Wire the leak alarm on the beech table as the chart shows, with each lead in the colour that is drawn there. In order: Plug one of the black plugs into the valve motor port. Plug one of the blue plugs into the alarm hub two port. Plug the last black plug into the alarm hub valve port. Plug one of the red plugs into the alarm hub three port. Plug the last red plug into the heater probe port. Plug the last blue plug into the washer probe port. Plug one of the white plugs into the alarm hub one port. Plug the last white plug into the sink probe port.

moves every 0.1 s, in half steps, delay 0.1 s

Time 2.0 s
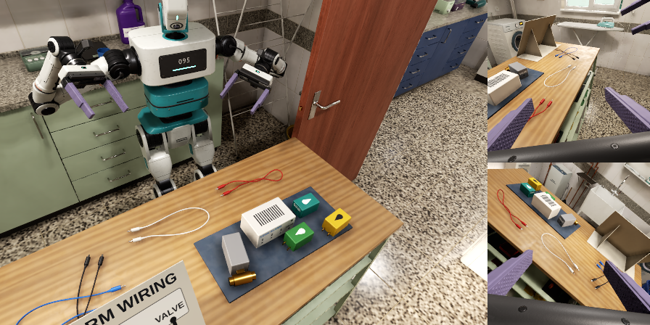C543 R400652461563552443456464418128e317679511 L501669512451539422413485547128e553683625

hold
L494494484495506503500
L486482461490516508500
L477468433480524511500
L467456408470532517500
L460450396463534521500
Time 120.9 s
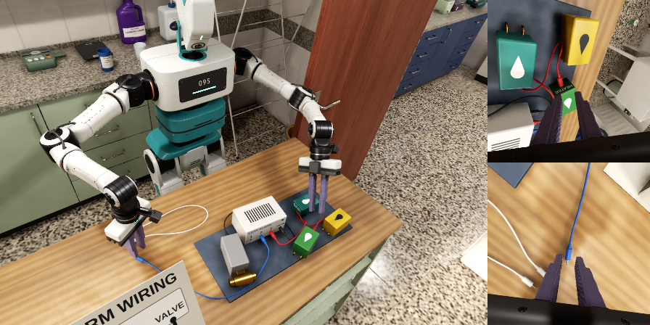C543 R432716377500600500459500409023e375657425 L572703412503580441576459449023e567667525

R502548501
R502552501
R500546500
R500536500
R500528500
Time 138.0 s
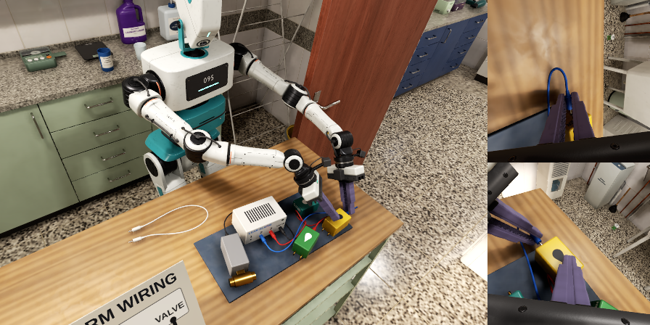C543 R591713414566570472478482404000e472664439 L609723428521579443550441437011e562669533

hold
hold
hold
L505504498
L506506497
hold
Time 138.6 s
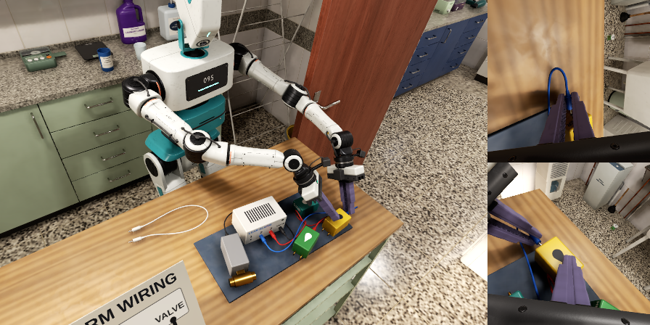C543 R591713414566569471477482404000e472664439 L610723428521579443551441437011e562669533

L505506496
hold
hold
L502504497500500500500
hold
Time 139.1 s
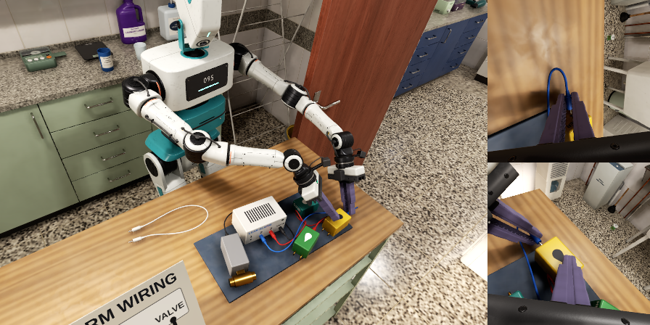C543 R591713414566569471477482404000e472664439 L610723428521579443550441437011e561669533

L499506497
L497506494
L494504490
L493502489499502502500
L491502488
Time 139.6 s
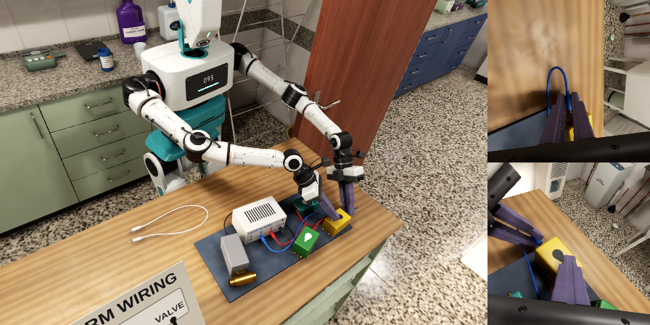C543 R591713414566569471477481404000e472664439 L609723427521579443550441437011e561669532

L492504486
hold
hold
hold
L493502489
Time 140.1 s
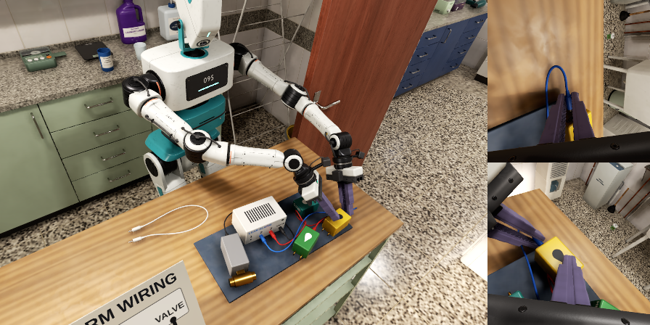C543 R591713414566569471477481404000e472664439 L608723426520579442550441437011e561669532

L488502484
L483500481498502503500
L479500476
L475498472495504504500
L471498470493506505500
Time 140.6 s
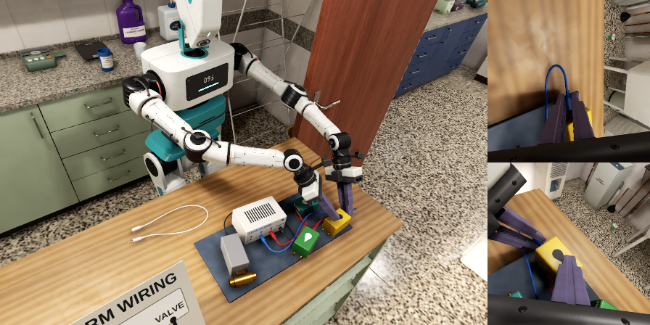C543 R591713414566569471477481404000e472664439 L607723426521580443551442437011e560669531

L475496475
L474496474
R498542508505498507500
hold
hold
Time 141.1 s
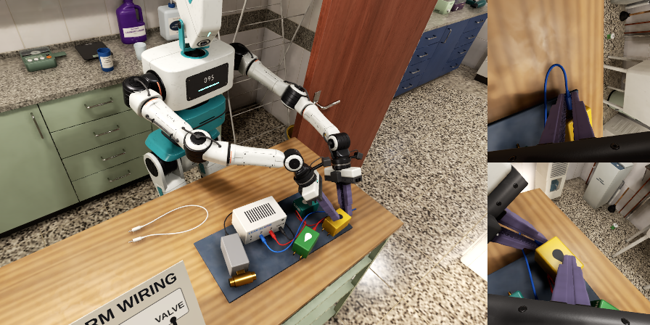C543 R591713414566570471478481404000e472664439 L606723425521579443551441437011e560669531

L488500484498504503500
L502502497500500500500
L507504499
R496542507 L509504500500500500500
hold
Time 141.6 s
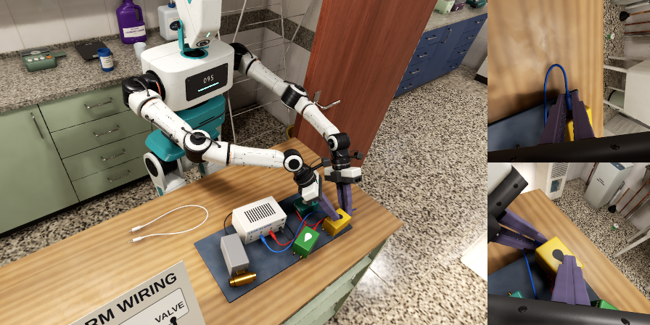C543 R591713414566569471478482404000e472664440 L606723425521579443550441437011e560669532

L505504498
R496542507 L499502493499500502500
R496542507 L490500485496502502500
L488500484
R498538508
R500518504502500504500 L496502491499500502500
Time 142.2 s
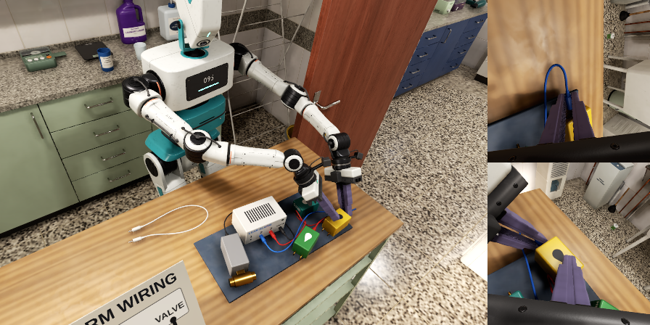C543 R591713414566570471478481404000e472664439 L606723425521579443550441437011e560669531

R501498503500500500500 L502502497
R501494503 L504502498500500500500
hold
hold
hold
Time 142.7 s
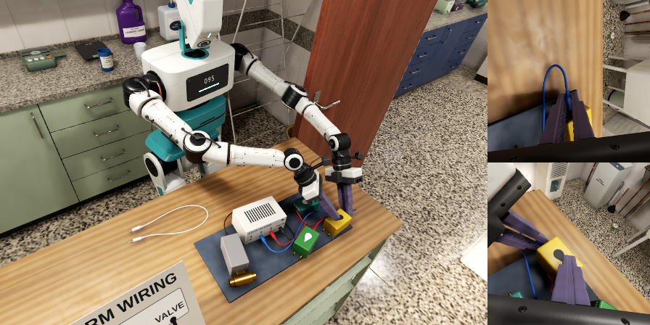C543 R591713414566569471477481404000e472663439 L607723425521579443550441437011e560669531

hold
hold
L497502501
R500502500 L496502502
hold
hold
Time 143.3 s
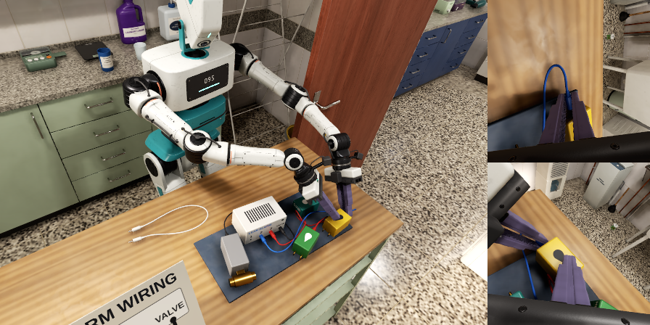C543 R591713414566570471478481404000e472663439 L606723425521579442550441437011e561669532

hold
R494478499499500502523 L497502501500500500512
R481454496500498504500 L496498502
R445456492499496511500 L494486510
R405472490498494520500 L494468519
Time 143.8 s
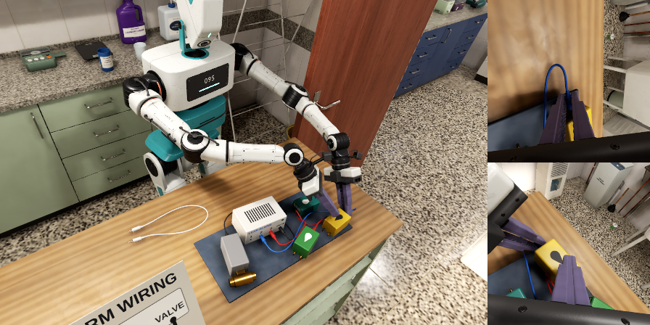C543 R588706413564571471479480404000e471661437 L606723426521579443551441437011e561669533

R382488486498492524500 L498444529503500499500
R374496486499490527500 L503430536508500498500
R370504486499490527500 L517430544517496494500
R368502485499490527500 L529440546527494490500
R369502483498488524500 L530456540527494490500
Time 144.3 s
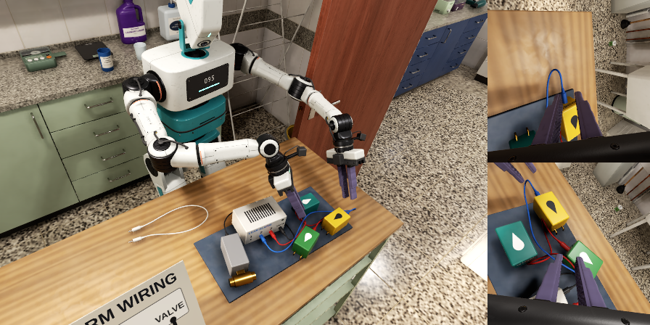C543 R555704409550583473491474404023e450656420 L608707435525583450550445433023e567663540

R371502484498488524500 L524472527521494491500
R373504485497490521500e413480476 L514488515512496495500
R373502485497490521500
R371504484495488520500
R371502484496488519500 L500498500500500500500
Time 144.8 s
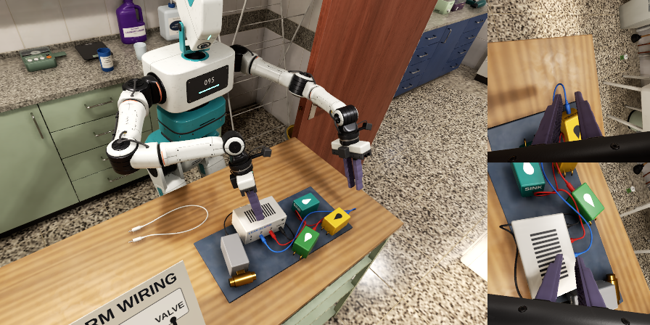C543 R524704405537589474505470405023e425652412 L612702440531587462550451428023e566656535

R371504484497488517500 L500500500
R374502484497488517500
R371504484499488518500
R371504484504488518500
R372504487505488519500
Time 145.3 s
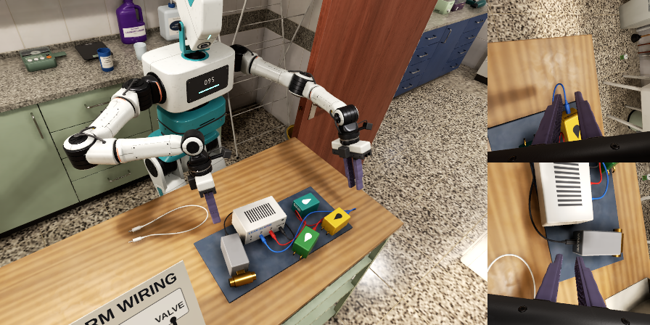C543 R486705400525593475522469407023e397651414 L612701440531587462550451428023e566656535

R372506487507486520500
R372506487511486520500
R371506489516486521500
R371506489517486519500
R372508490519486520500
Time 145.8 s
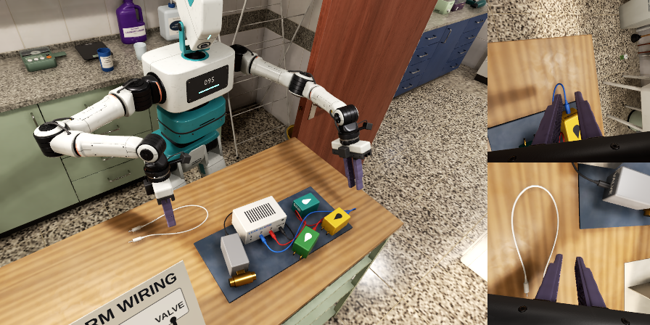C543 R451706397512598487538483409023e373651424 L612701440531587462550451428023e566656535

R388524491518488517500
R407542493515490513500
R443548495508494509500
R476542498503498506500
R494526499501500503500
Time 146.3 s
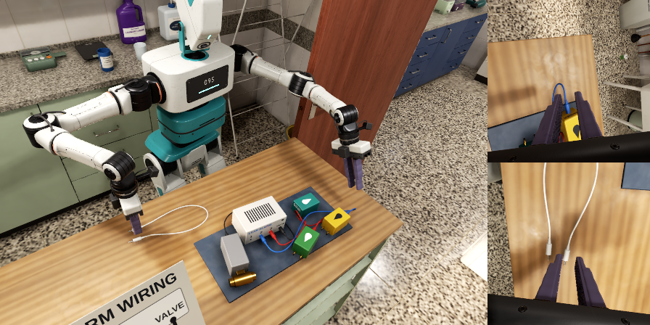C543 R427714395501600500548499412023e362651433 L612701440531587462550451428023e566656535

hold
hold
hold
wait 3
L501500498
hold
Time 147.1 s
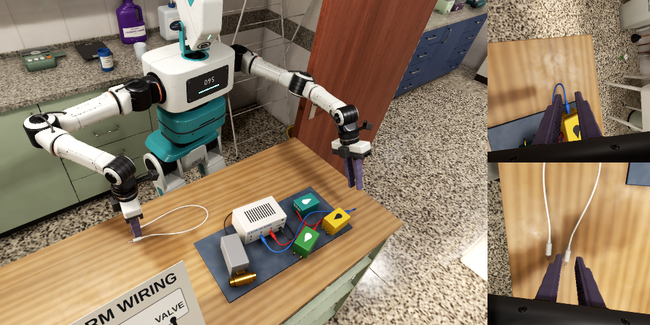C543 R427717395500600500548500412023e362651433 L612701440531587462550451428023e566656535

hold
hold
R499526502500502500500
R499550502500504500500
R499554502
R499544502
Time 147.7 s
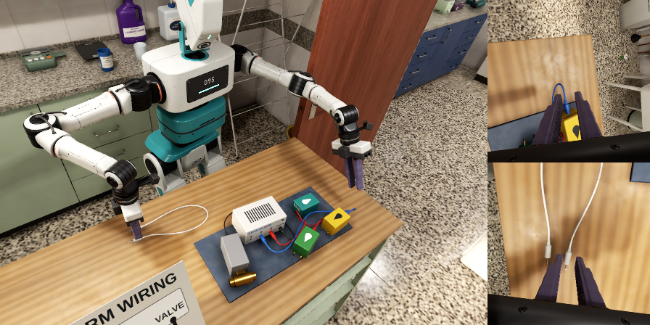C543 R427722395500600500546500411023e362651433 L612701440531587462550451428023e565656535

R499534502
R499528502
R500516500
hold
hold
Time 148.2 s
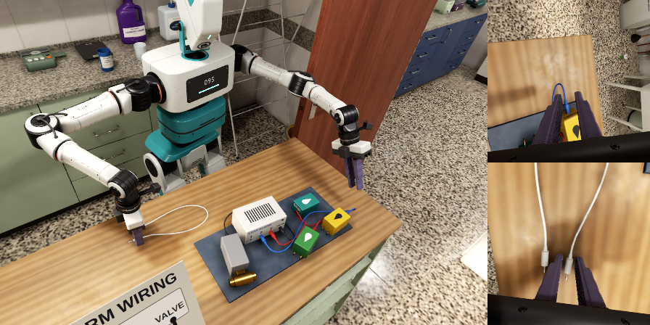C543 R426730395500600500546500411023e362651432 L612701440531587462550451428023e565656535

R500506500500500500477
hold
hold
hold
hold
R501506498
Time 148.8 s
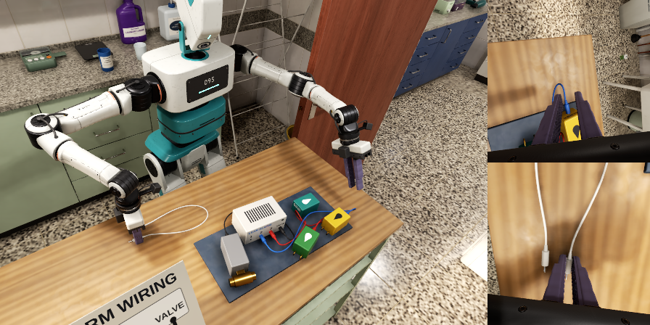C543 R426730396500600500546500411011e362651432 L612701440531587462550451428023e565656535

R501500498
R504478500
R508450502
R509438505
R507446504
R503470502
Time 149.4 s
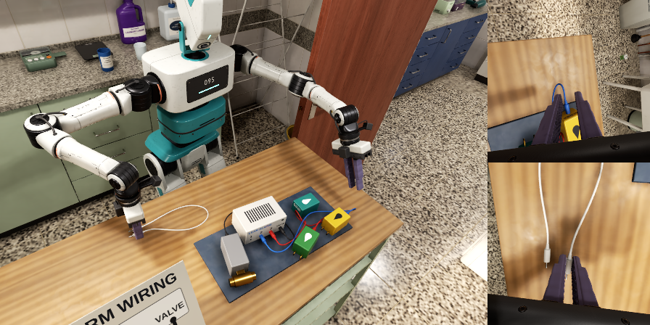C543 R428722396500600500546499411011e362651433 L612701440531587462550451428023e565656535

hold
hold
hold
R518484496495508497500 L500500500500500500477
R538464494490516494500 L496500500500502500500
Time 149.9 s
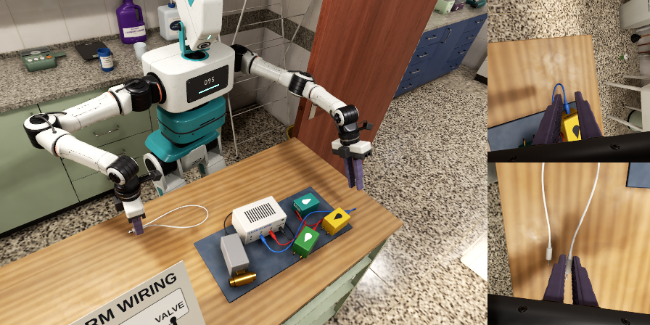C543 R428717396500600500545500411011e362651432 L612701440531587462550451428023e565656535

R559442490486526492500 L473498494504510498500
R575430485484534488500e535494471 L448498487506520494500
R586426482484540484500e547490467 L416496478508534491500
R593426482483544481500e554486462 L393494474509544492500e501498503
R602434482487546479500e565486459 L382494470510548490500e493502492
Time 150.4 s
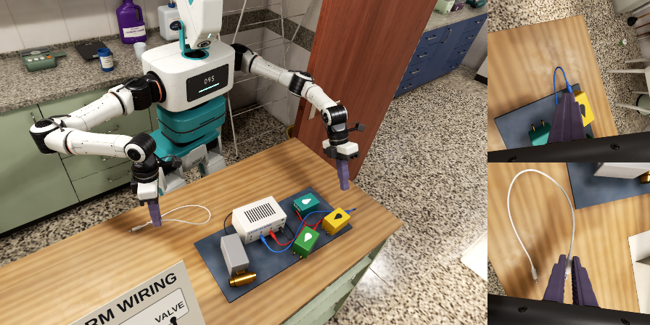C543 R448700393509598484516483403011e370650426 L598701436528588461532453418000e566656536

R607444482492548477500e576482460 L378492468510550487500
R613460484499550477500e582488461 L375494468509550489500
R617476484504552477500e589492465 L375492468507550488500
R618496486510552478500e592496472 L375492468505550487500
R618508487516550479500e592498479 L377492469505550487500
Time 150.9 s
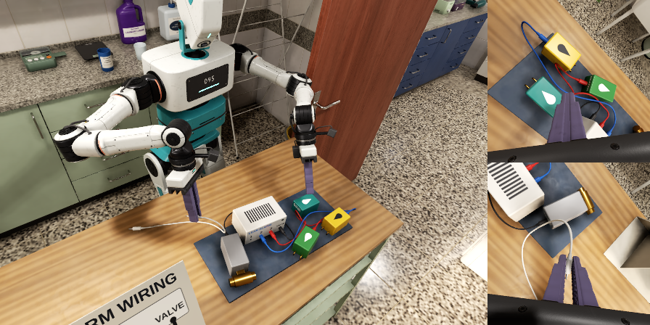C543 R478689389518595476466483407011e392646415 L564699427520588456484459410000e562655531

R614520489523550483500 L378492468502550485500
R611530491530550487500 L376490467498550483500
R608540492534548492500 L376492467496550482500
R601544493535546495500 L379492466494548483500
R586544494532538500500 L392494471493542484500
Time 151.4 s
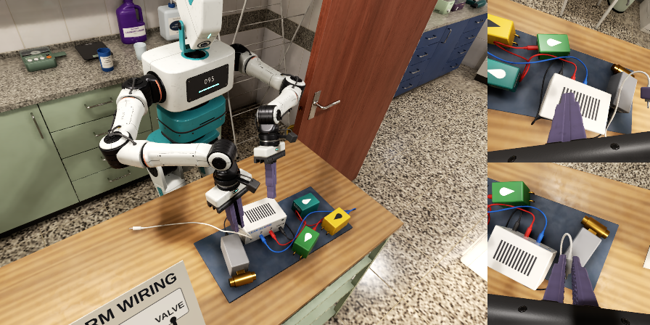C543 R509696386520598494427511432011e422647412 L530696418512585449439466429000e554653521

R574544496529532502500 L406496474493536484500
R554544498520524502500 L428506480494528487500
R529544498511514501500 L456522489495518493500
R509534496504506500500 L478526494498510496500
L492514498
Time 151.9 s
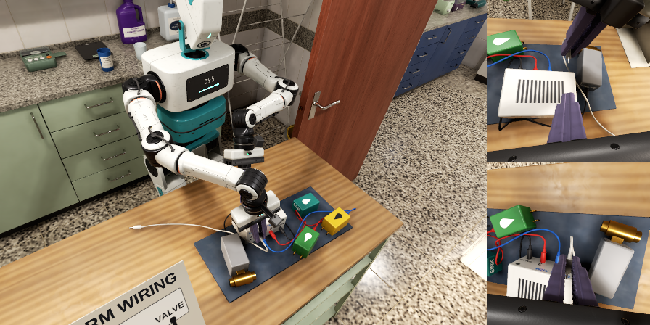C543 R523707386518598510414520454011e447649419 L511699413507581442419471449000e547654514

R501504498
hold
hold
hold
hold
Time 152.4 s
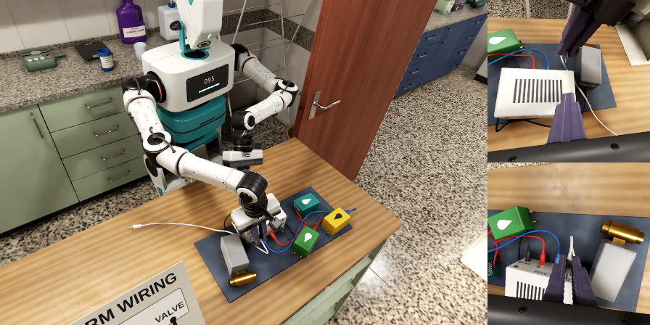C543 R524708386518598509414521454011e448650419 L510700413507581442418471450000e547655514

L500500500
hold
hold
hold
R500502500 L500502500
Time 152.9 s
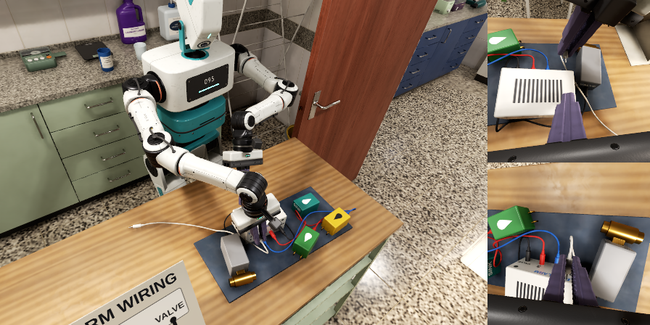C543 R524708386518598509414521454011e448650419 L510700413507581442418471450000e547655514

R500518500 L500518500
R500538500 L500532500
R500552500 L500534500
R500554500 L502530501
R498550503 L502528501502500501500
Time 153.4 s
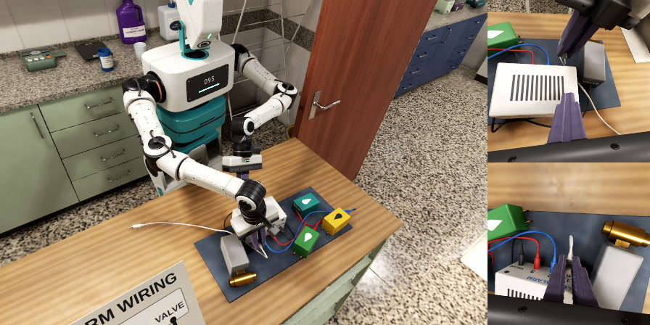C543 R524717386518598510414521454011e448654419 L510706413507581442418471450000e547658514

R498540503 L503524502504498500500
R496526507 L506532501
R494514510 L508542502507498499500
R496508507
L508544502
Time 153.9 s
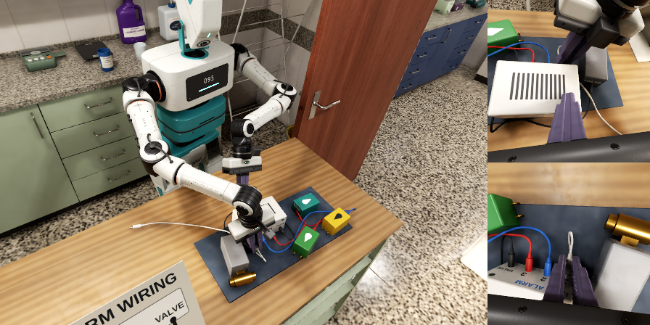C543 R522724388519598509414521454011e445659418 L510707413507581442418472450000e546659514

hold
hold
hold
hold
hold
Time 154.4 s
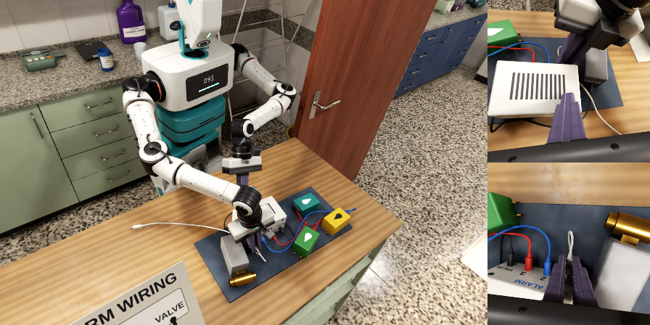C543 R522724388519598509414521454011e444659418 L510707413507581442418472450000e546659514

hold
R503504495
R505506491
hold
hold
